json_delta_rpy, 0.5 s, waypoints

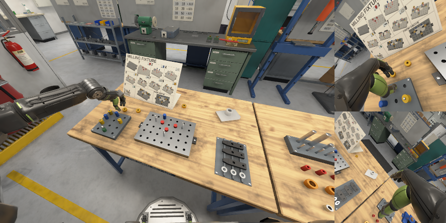R 310 -471 476, 0 0 -100, 100 0 0, 96, tips 15 -12 123, 21 106 124, 4 106 125, -13 107 122, -28 104 102. L 591 260 104, 0 1 -100, -99 16 0, 27, tips 15 -26 124, 24 -68 125, 6 -68 125, -10 -40 66, -21 -39 60. Base. Head -1 46. Camera 102 -2 568, 69 -1 -72, -2 -100 0

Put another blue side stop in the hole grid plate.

{"right": {"position": {"x": 0.7, "y": 0.3, "z": -0.5}, "rotation": {"roll": -0.1, "pitch": 0.0, "yaw": 0.0}}, "left": {"position": {"x": 4.4, "y": 42.7, "z": -40.6}, "rotation": {"roll": 0.1, "pitch": 0.1, "yaw": -0.6}, "thumb": {"thumb_x": 0.1, "thumb_y": -0.1, "thumb_z": 0.0}, "index": {"index_x": 0.0, "index_y": -0.8, "index_z": 0.1}, "middle": {"middle_x": 0.0, "middle_y": -0.1, "middle_z": 0.0}, "ring": {"ring_x": 0.0, "ring_y": -0.1, "ring_z": -0.5}, "little": {"little_x": 0.9, "little_y": 0.1, "little_z": 0.1}}, "base": {"forward": -0.1, "left": 0.0, "turn_left": 0.0}}
